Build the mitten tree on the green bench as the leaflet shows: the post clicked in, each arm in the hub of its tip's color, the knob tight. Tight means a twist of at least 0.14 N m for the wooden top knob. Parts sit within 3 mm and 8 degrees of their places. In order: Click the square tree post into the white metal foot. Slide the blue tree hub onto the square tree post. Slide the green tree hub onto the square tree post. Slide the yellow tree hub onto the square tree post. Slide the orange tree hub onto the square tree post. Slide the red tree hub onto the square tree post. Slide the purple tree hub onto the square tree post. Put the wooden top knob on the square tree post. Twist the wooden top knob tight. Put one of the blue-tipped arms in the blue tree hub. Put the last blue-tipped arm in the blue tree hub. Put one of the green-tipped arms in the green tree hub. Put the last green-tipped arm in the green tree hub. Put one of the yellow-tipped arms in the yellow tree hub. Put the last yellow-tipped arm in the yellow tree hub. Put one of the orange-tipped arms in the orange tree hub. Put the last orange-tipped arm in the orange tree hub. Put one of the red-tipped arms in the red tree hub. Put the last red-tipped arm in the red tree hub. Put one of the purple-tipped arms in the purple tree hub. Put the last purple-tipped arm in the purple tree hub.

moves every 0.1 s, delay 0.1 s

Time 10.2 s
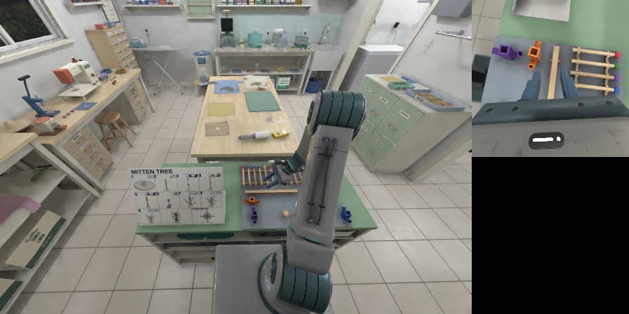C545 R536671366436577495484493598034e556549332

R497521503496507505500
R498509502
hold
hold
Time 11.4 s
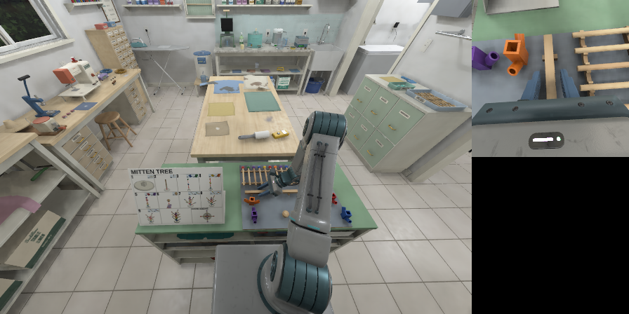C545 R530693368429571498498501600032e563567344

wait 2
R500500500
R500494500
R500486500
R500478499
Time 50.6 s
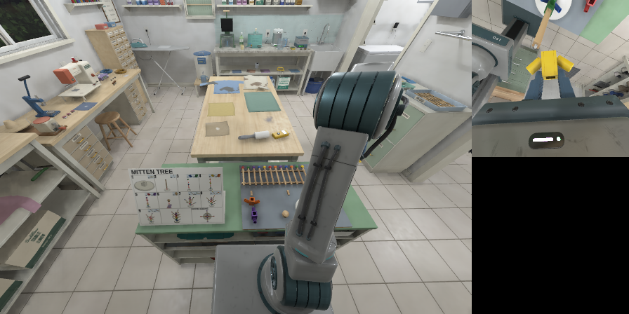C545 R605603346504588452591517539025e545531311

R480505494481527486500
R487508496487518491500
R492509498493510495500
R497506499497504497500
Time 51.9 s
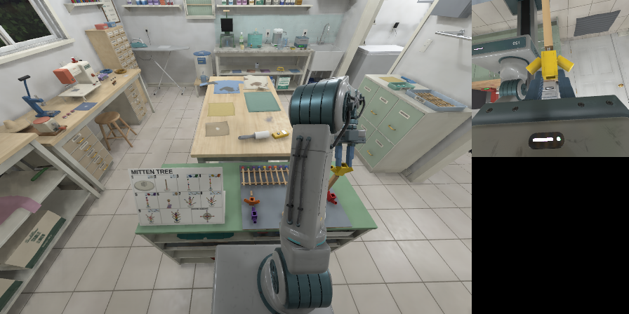C545 R596608343495571429600500493025e541539324

R500505500
R500506500
R500506500
R500506500
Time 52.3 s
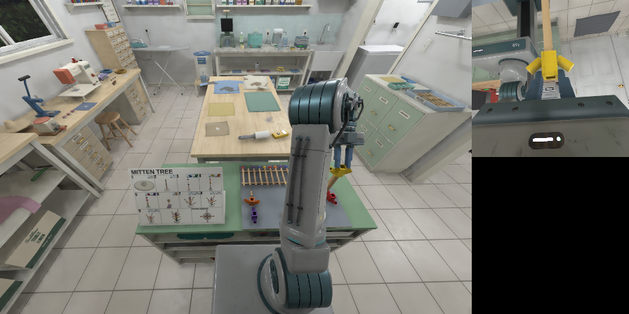C545 R596610343495571429600500493025e541540325

R500506500
R500505500
hold
hold
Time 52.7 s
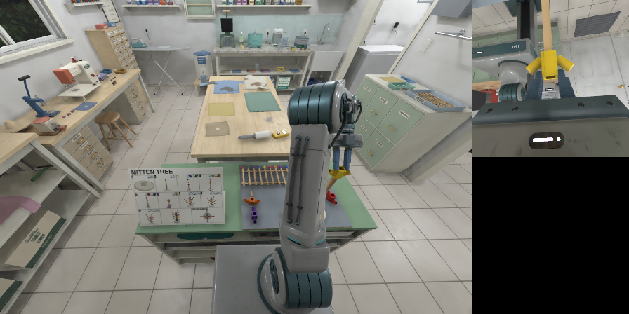C545 R596613343495571429600500493025e541541326

R500508500
R500518500
R500530501
R500539501500499500500
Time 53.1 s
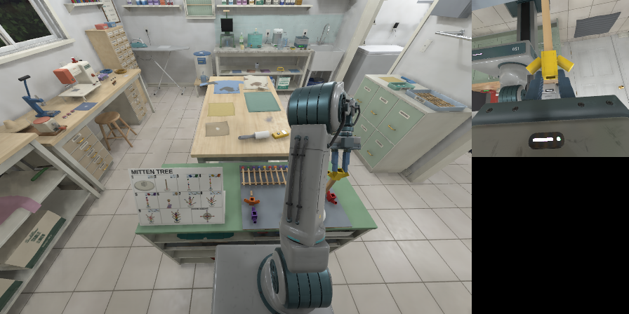C545 R596618343495571429600500493025e541543329

R500546501
R500547501
R501547501
R501547501
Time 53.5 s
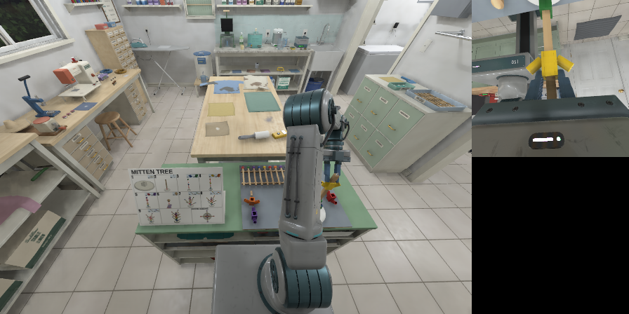C545 R596637343495570429600500493025e542551337

R500542501
R500535501
R500524501
R501514501
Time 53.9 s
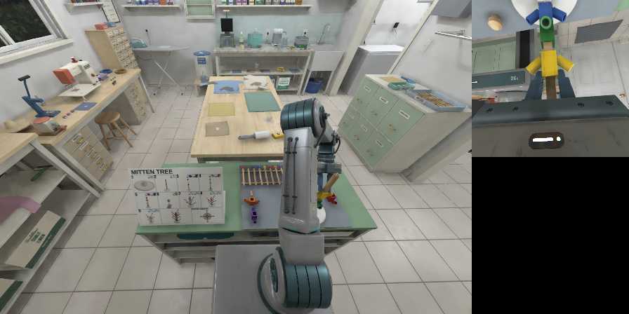C545 R596654343495570429600500493025e544559343

hold
hold
R500500500500500500500
hold
hold
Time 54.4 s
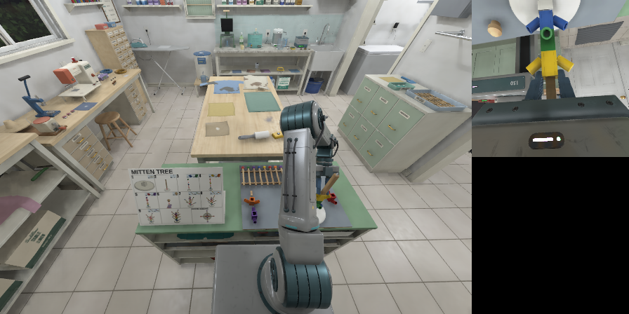C545 R596656343495570429600500493025e544560343

hold
R500500500500500500515
hold
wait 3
R501496505
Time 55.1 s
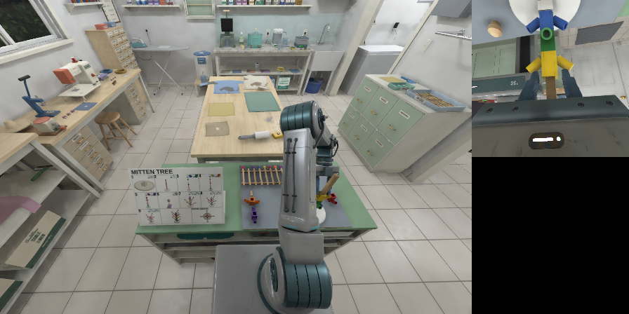C545 R596656343495570429600500493040e544560343

R501491511
R501488515
R500487517499499500497
R492490518493497500500
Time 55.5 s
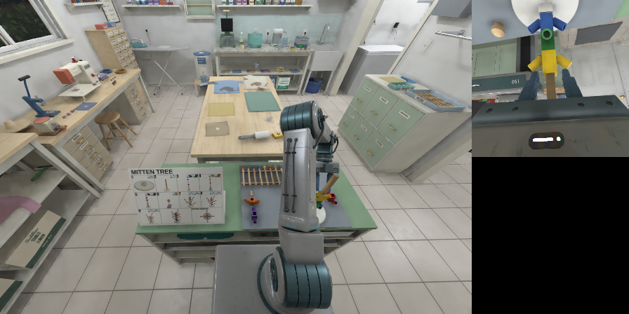C545 R596653347495570429600500493040e544560343

R481493517486494500500
R463494511477492500500
R448492503471491501500
R438494498475496501500
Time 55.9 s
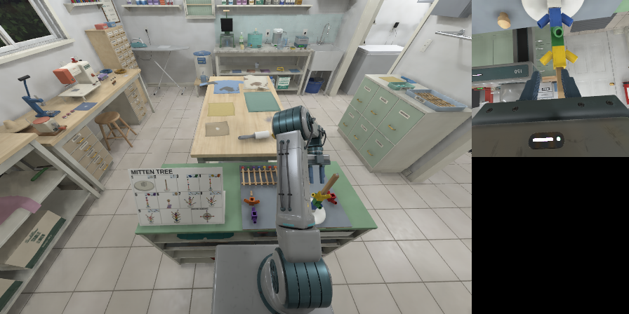C545 R588649353501556417600500501037e538567348

R436498497484504499500
R434505498494512500500
R431511503502518502500e485498497
R431517510507519506500
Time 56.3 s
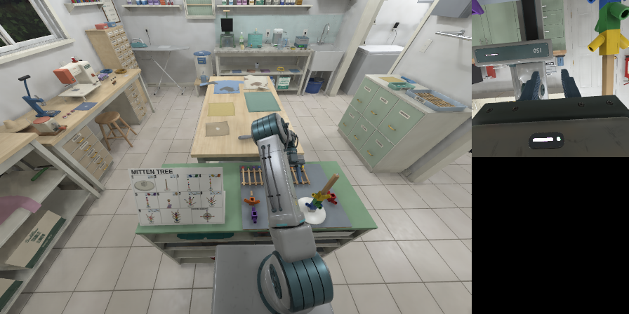C545 R558649353495534406600501495037e523574351

R435522515509516509500
R440530517514508505500
R446536516521501497500
R457538512523496491500
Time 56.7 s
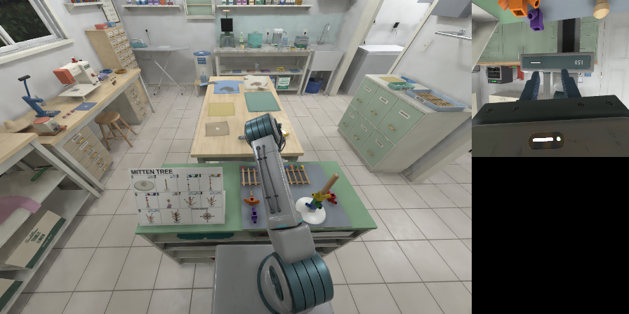C545 R535658358477544413597510479037e518574350

R469536507521493488500
R482528503514495491500e465500487
R491517499507497495500e476504492
R498508498e488503496
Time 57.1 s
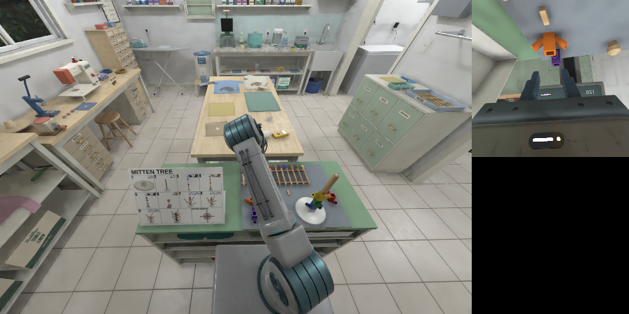C545 R521672361491569428599501488037e503572344

R501502499501500500500e496501498
Re499499499
hold
hold
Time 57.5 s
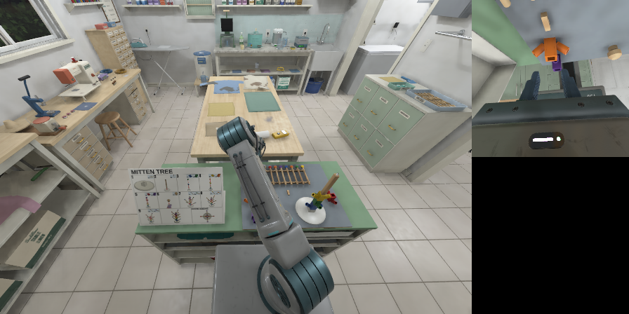C545 R520674361492571430599500489037e500573343

R500504496
R499509491
R499515487
R500519485
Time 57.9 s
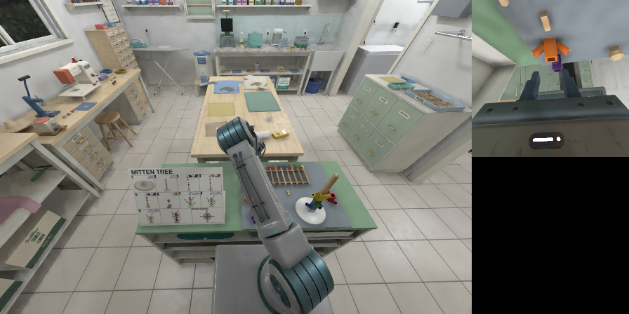C545 R520676359492571430599500489037e499573343

R500522486
R500522489
R500517493
R500511497501501500463
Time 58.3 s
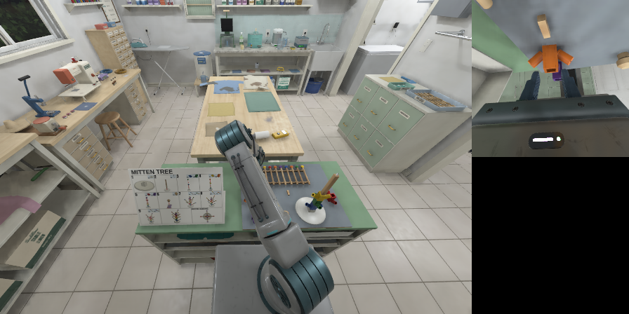C545 R520685353492570429599500489037e498577344

R500505499
R500502500500500500500
hold
hold
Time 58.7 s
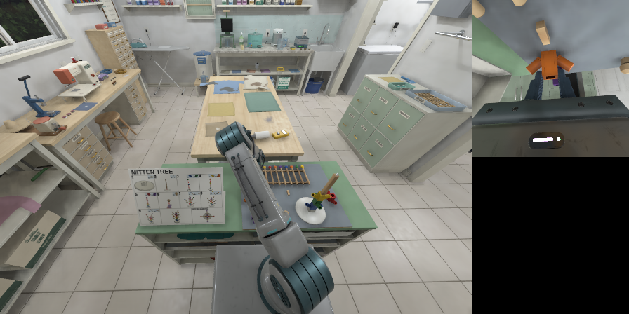C545 R520687353492570429599500488025e498578345

R500496500
R500489500
R501478500500499500500
R504469500500497501500
